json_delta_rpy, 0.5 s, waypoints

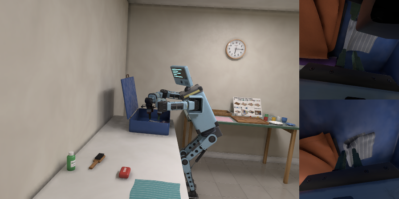R 523 31 75, -11 -19 -98, 0 -98 19, 20. L 425 35 75, 10 -19 -98, 1 -98 19, 20. Base. Camera 303 2384 662, 10 -98 -16, -99 -11 6

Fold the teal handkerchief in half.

{"right": {"position": {"x": 0.1, "y": -0.2, "z": 6.5}, "rotation": {"roll": 1.3, "pitch": 0.1, "yaw": 0.0}}, "left": {"position": {"x": 0.0, "y": -0.8, "z": 6.6}, "rotation": {"roll": 1.0, "pitch": -0.2, "yaw": 0.0}}, "base": {"forward": 0.0, "left": -0.2, "turn_left": 0.0}}
